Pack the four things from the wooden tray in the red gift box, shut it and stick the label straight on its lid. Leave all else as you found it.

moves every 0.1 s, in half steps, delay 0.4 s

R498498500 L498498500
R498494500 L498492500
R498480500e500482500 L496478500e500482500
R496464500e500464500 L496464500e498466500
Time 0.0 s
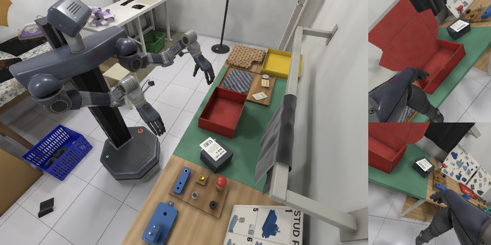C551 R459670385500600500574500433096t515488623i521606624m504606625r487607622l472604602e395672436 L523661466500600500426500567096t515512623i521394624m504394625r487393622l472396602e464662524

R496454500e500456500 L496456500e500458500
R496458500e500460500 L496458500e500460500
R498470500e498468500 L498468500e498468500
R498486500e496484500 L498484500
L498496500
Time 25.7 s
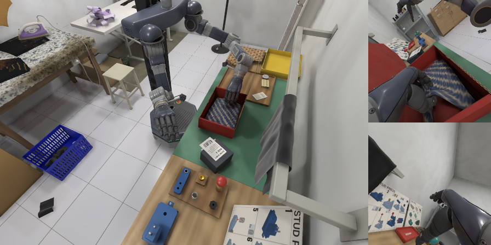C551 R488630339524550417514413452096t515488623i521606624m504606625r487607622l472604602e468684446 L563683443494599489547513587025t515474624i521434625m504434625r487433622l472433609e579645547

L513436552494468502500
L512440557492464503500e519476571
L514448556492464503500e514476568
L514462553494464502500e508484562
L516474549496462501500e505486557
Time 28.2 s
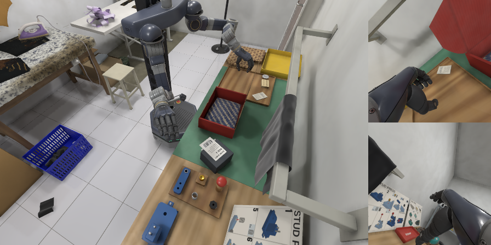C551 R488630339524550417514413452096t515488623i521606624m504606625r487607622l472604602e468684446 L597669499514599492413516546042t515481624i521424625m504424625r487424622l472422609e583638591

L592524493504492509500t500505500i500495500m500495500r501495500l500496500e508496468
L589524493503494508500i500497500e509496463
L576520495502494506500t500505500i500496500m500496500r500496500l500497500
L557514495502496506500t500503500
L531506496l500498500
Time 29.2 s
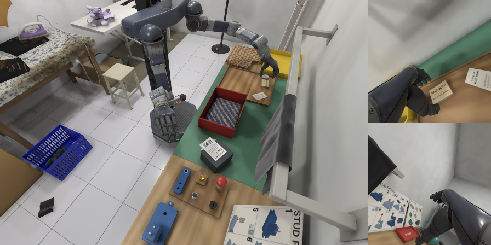C551 R488630339524550417514413452096t515488623i521606624m504606625r487607622l472604602e468684446 L638681498499600500404499528063t515492624i521414625m504414625r487414622l472412609e585637580

Lt500508501i498490501m501521490r500516496l501506501
Lt500515500i496487500m501535472r501539478l505533495
Lt500516499i495485498m502534460r502541459l507549474
Lt501512498i498490498m499519462r503527456l505539455
Li496491497m500509480r502509470l503516460
Li498497499r501502488l500499478
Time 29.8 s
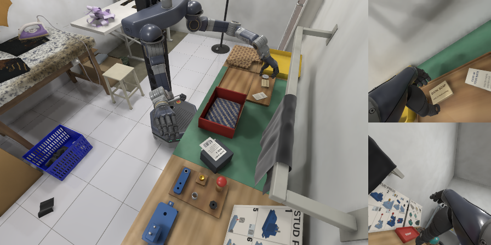C551 R488630339524550417514413452096t515488623i521606624m504606625r487607622l472604602e468684446 L638681498500600500404500528064t515495625i520410626m504422623r487418621l472413610e585637580

Lt500501500m501501496l501499494
Li499501500r500499495l500499496
L501504502t500495502i500506502
L501508502t500496501i500503501
L500512500t500495501i500502500r500500499l500500499
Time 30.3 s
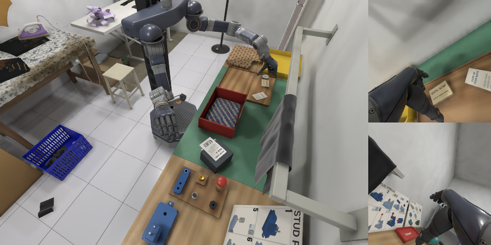C551 R488630339524550417514413452096t515488623i521606624m504606625r487607622l472604602e468684446 L638681498500600500404500528071t515512623i516397625m505456579r490460571l479462564e585637580

L500512500t500491502i500507501m500500497r500500498l500500498
L500510500t500497501i500499500m500499500r500501500l500500499
L500510500t500493501i500503501m500500499r500500499
L500510500t500501499i500500499m500500501r500500501l500500501
L501510502t500501500i500501500
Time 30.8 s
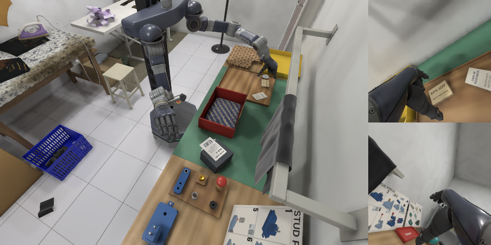C551 R488630339524550417514413452096t515488623i521606624m504606625r487607622l472604602e468684446 L639683498500600500404500528064t515508624i515401626m506457574r490459566l479461560e585638580

L501512502t500498501i500502500m500500499r500500499l501500499
L500512500t500498499i500498498m500500501r500500501l501500500
L500510500t500494499i500501498
L501510502t500503499i500493498m500500501r500500501
L501512502t500502499i500496499
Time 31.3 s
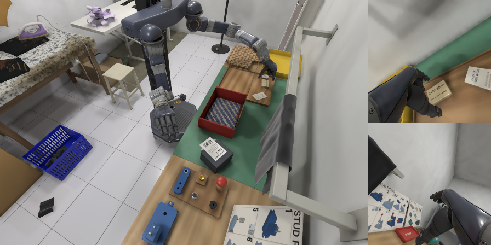C551 R488630339524550417514413452096t515488623i521606624m504606625r487607622l472604602e468684446 L639686498500600500404500528056t515503625i515407627m506456574r490460566l478461560e585640579

L501514502t500497499i500503499
L500520500t500493500i500508500e499502496
L500524500t500495500i500505500m500500499r500500499
L500524500t500497500i500503500m499500500r499500500
L498524501t500497500i500503500m499500500
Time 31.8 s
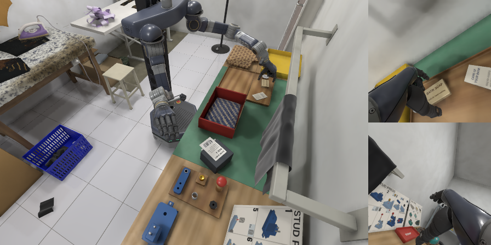C551 R488630339524550417514413452096t515488623i521606624m504606625r487607622l472604602e468684446 L640690498500600500404500528056t515502625i515404626m506456574r490460566l479461559e584642579

L498514501t500491500i500509500m500500498r500500498l500500498
Lt500498500i500502500m501500500r501500500l500501500
Lt500493500i500507500m501500499r500500499l500500499
Lt500498500i500504500m500500502r500500501l500500501
Lt499497500m500500501
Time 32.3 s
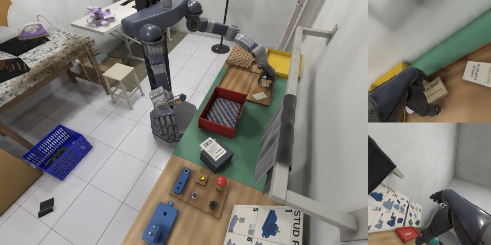C551 R488630339524550417514413452096t515488623i521606624m504606625r487607622l472604602e468684446 L640696497500600500404500528045t516494624i515413625m506456574r490460566l479461560e584644578

Lt500497500i500505500
Lt500496500i500505500
Lt500496500i500505500
Lt500498500i500503500
Lt500493499i500508499m500500498r500500499l500500499
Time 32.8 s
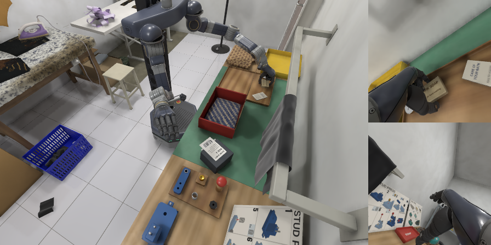C551 R488630339524550417514413452096t515488623i521606624m504606625r487607622l472604602e468684446 L640697497500600500404500528034t515487625i515421626m506457574r490460566l479461559e583644578

Lt501487498i501513497m500500497r500500497l501500497
Lt501486498i502515497m500500497
Lt501484498i502516497m500500497r500500497l501499497
Lm500500497r500500497l501500498
Lm500500497l500500498
Lm500500497r500500497l500500498
L499494503
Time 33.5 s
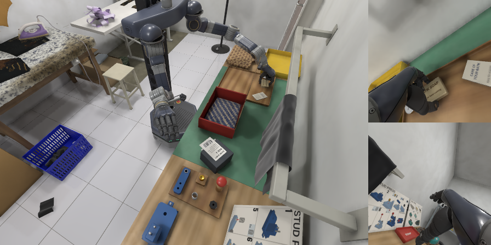C551 R488630339524550417514413452096t515488623i521606624m504606625r487607622l472604602e468684446 L640697497500600500404500528029t515485624i515425625m506456571r490460563l479461557e583644578

L497470502m500500497r500499497l500499498
L489446505
L461434507499500496500m500500497l500499498e505476521
L432434507497502492500m500499498r499499499e502478532
L411446507498504489500e497490536
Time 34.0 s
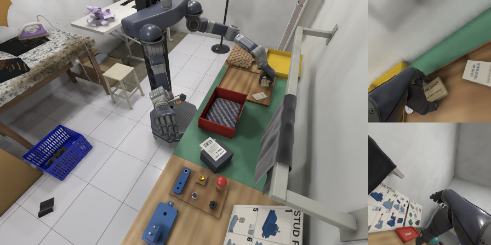C551 R488630339524550417514413452096t515488623i521606624m504606625r487607622l472604602e468684446 L640696498500600500404500528029t515485625i515425625m506456567r490460559l479460554e583644578

L397458509498504489500e495500528
L392464505495504489500m500499499r500499499l500499499e495500518
L393466502495504489500e499496506
L393468492498504489500e505494482
L396470478499502491500e510494454
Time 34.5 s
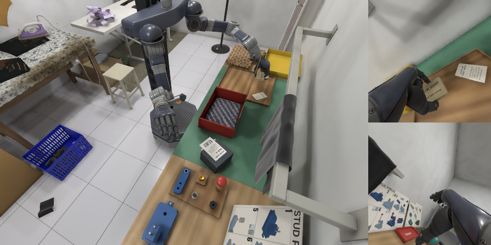C551 R488630339524550417514413452096t515488623i521606624m504606625r487607622l472604602e468684446 L624680499507600498405507530029t515485625i515425625m506455563r490459557l478459552e584639585

L400474459498502494500e513492426
L408478442498502494500e511494406
L417484428499502496500e504492388
L427490417501502497500e494490381
L438494409e484492383
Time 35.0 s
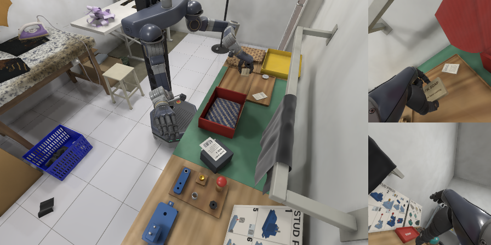C551 R488630339524550417514413452096t515488623i521606624m504606625r487607622l472604602e468684446 L597671496517598494407518532030t515485625i515425625m506455562r490458556l478458551e584639584

L448498405e474494390
L451498405e467494397
L451500405e460490401
L452510404499502503500e455494412
L458526410501504509500e452504426
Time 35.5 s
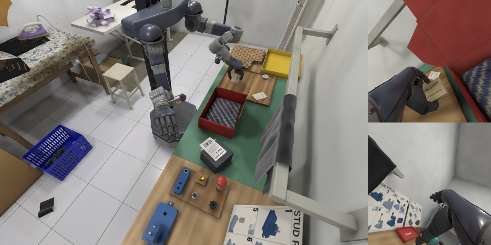C551 R488630339524550417514413452096t515488623i521606624m504606625r487607622l472604602e468684446 L577668473520598494408520533030t515485625i515425625m506455562r490458556l478458551e584636555

L473554431504508517500e465516456
L486580454508512523500
L498584475507512522500
L500572490504508517500
L502554499501504509500
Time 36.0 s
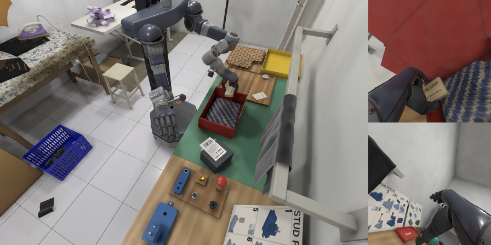C551 R488630338524550417514413452096t515488623i521606624m504606625r487607622l472604602e468684446 L565673447515599495408515535030t515485625i515425625m506455562r490458556l478458551e572635529

L501534502
L501516504
hold
L499500503
hold
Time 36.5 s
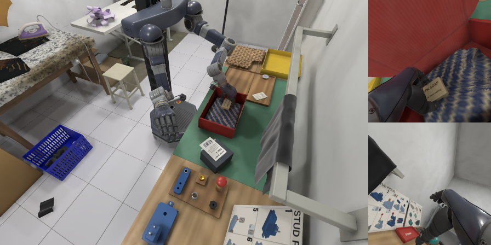C551 R488630339524550417514413452096t515488623i521606624m504606625r487607622l472604602e468684446 L563692442500600500409500542030t515485625i515425625m506455562r490458556l478458551e568643527

Lt501488498i501511498r500499500
Lt500496500i500504500
Lt500501500i500499500r500501500
Lt500502500i500498500r500501500
Lt500503500i500497500
Lt500504500i500496500
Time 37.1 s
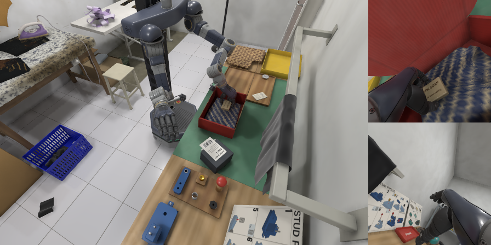C551 R488630339524550417514413452096t515488623i521606624m504606625r487607622l472604602e468684446 L563693442500600500409500542030t515485625i515425625m506455562r490458556l478458551e568645527

Lt500506500i500492500m500501505r500500503l500502504
Lt500504500i500494500m500502507r500501503l500501503
Lt500502500m500502507r500501507l501502506
Li500499500m500500506l501500503
L499494503m500500505l500500503
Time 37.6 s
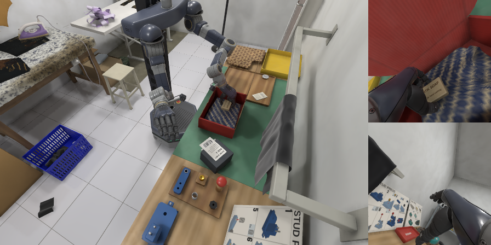C551 R488630339524550417514413452096t515488623i521606624m504606625r487607622l472604602e468684446 L563693442500600500409500542037t515489625i515420626m506455563r490458556l478458551e568645527

L499472503r500500502l500500502e505482497
L499446503499502498500r500500502e509472499
L500426507494512492500r500500502e517466508
L501416516492520484500l500500501e527466523
L508418530488524479500e537470540
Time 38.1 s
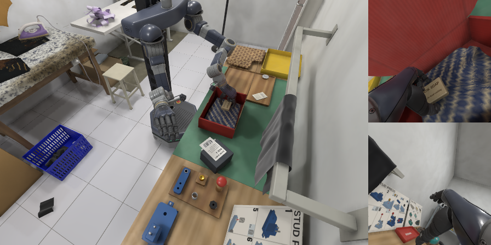C551 R488630339524550417514413452096t515488623i521606624m504606625r487607622l472604602e468684446 L563692442500600500409500542041t515492625i515415626m506457573r490459564l478460557e568645527

L515428548487524480500e543478560
L528452573491518487500l501501501e546492582
L537474594496512493500e544502601
L541490603e537506608
L542496605500504500500e526512613
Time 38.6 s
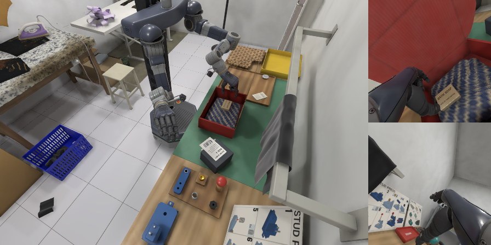C551 R488630339524550417514413452096t515488623i521606624m504606625r487607622l472604602e468684446 L565672446512599492418515555041t515492625i515415626m506457574r490460566l478460559e574636532

L542500605e517512619
L543500603501502502500e506508619
L550502599503504501500e495510624
L558504593502504503500e482510628
L568510587502502503500e472508616
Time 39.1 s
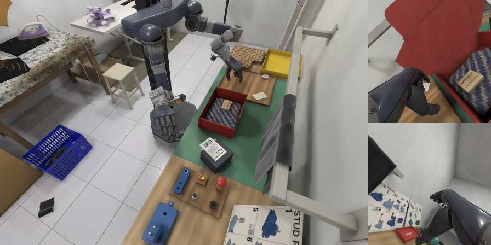C551 R488630339524550417514413452096t515488623i521606624m504606625r487607622l472604602e468684446 L575667472516598486424521561041t515492625i515415626m506457574r490460566l479461560e585636559

L577512578505502504500e468504599
L585516568506502506500e468502582
L591518557504502507500t500501500e472498562
L596520546504502507500t500496500i500504500l500500499e481498537
L601522538507502507500t500499500i500500499l500499500e494494516
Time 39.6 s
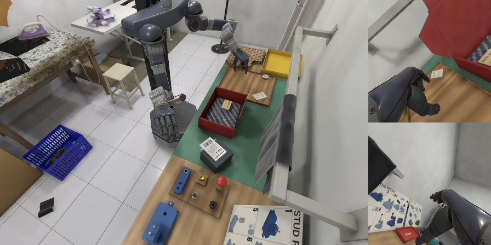C551 R488630339524550417514413452096t515488623i521606624m504606625r487607622l472604602e468684446 L591669497514598488425519564041t515492625i515415626m506457574r490460566l479461560e582639593

L603524534507502507500t500497500i500504500e503492501
L602524530507502507500t500501500i500498500l500500501e510490486
L599524529507502507500
L596524527506502506500
L581520523505500504500
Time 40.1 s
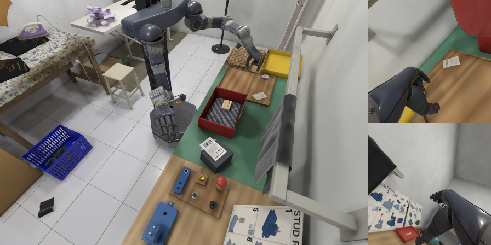C551 R488630339524550417514413452096t515488623i521606624m504606625r487607622l472604602e468684446 L617674511507600494426509566039t515490625i515417625m506457574r490460566l479461559e576638608

L558514519504500502500
L529506511
L508500504500500500500
hold
hold
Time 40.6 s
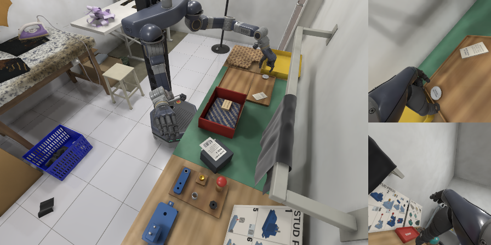C551 R489630339524550417514413452096t515488623i521606624m504606625r487607622l472604602e468684446 L642681518500600500426500568040t515491625i515416625m506457574r490460566l479461560e579637602

hold
hold
L502524499
L507548496e501518487
L507558496e500522486
L506554498e498522487
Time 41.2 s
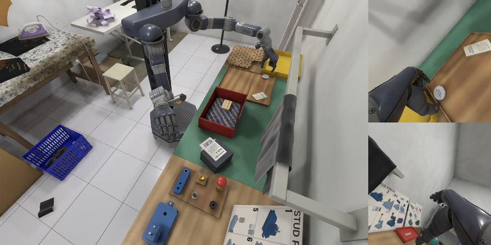C551 R488630339524550417514413452096t515488623i521606624m504606625r487607622l472604602e468684446 L645681519500600500427500568040t515491625i515416625m506457574r490460566l479461560e580637600

L503542501
L498528501
L498514501
hold
hold
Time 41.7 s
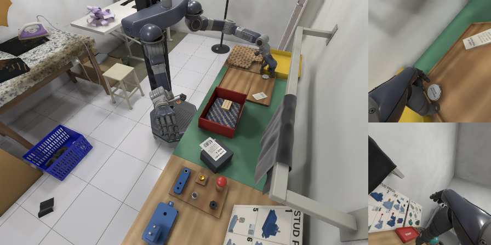C551 R489630339524550417514413452096t515488623i521606624m504606625r487607622l472604602e468684446 L647694518500600500427500568040t515491625i515415625m506457574r490460566l479461560e580642598

Lt500497500i500504500
Lt500496500i500505500
Li500505500
Lt500497500i500505500
Lt500497500i500505500
Lt500497500i500505500
Lt500496500i500505500
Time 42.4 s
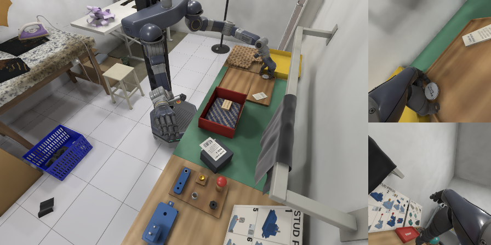C551 R488630339524550417514413452096t515488623i521606624m504606625r487607622l472604602e468684446 L647697518500600500427500568037t515489625i515419625m506457574r490460566l479461560e579644597

Lt500496500i500505500
Lt500498500i500502500l500500499
Lt501493499i501507499m500500499r500500499l500500498
Lt501487498i501512498m500500497r500500497l501500497
Lt501486498i502514497
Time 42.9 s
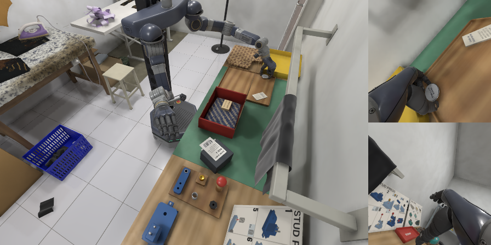C551 R488630339524550417514413452096t515488623i521606624m504606625r487607622l472604602e468684446 L647697518500600500427500568029t515485625i515426626m506457574r490460566l479461560e579644597

Lt501485497i502516496m500500497r500500497l501499497
Lt501485497m500500497r500500497
Li501516497m500500497l500500498
Li501515497m500500497r500500497l500500498
hold
L498494501t501484498m500500497r500499497l500499498
L497472502
L488448501m500500497r500499498l500499498
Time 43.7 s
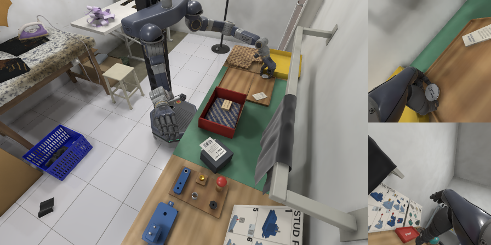C551 R488630339524550417514413452096t515488623i521606624m504606625r487607622l472604602e468684446 L647697518500600500427500568027t515484624i515427625m506457569r490460561l479460555e579644597

L465436495498498497500
L438438486497496495500t500484497m500499498r499499498e494478531
L415450478496494493500e491484530
L403462474493494493500e490494524
L399468472493494493500
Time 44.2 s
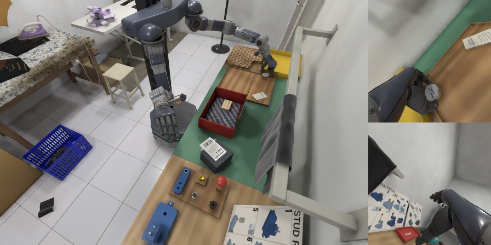C551 R489630339524550417514413452096t515488623i521606624m504606625r487607622l472604602e468684446 L646691518500600500427500568027t515484624i515427625m507456565r490459558l479459552e579642598

L399470472493494493500
L399472469494494494500
L400472463496494493500e513498477
L405474456496496493500e521496459
L409476448496496493500e527498440
